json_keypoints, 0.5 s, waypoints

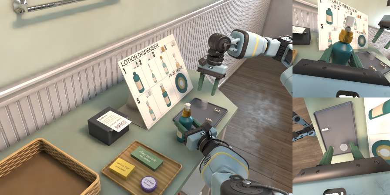R 374 -470 111, 11 19 -97, 87 -50 0, 53. L 473 -274 83, 57 -82 1, -82 -57 0, 50. Base. Camera 546 466 664, 8 -83 -55, -99 -11 2
{"right": {"points": [360.6, -493.2, 228.3, 342.6, -451.7, 111.4, 405.5, -488.0, 111.4]}, "left": {"points": [404.0, -175.1, 82.5, 443.8, -293.5, 83.3, 501.3, -253.6, 83.0]}, "base": [0.0, 0.0, 0.000]}

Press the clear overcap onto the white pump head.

{"right": {"points": [344.9, -509.2, 200.5, 340.6, -462.4, 84.3, 392.4, -513.3, 84.6]}, "left": {"points": [404.3, -174.9, 81.3, 447.9, -290.7, 82.4, 497.7, -256.1, 82.0]}}
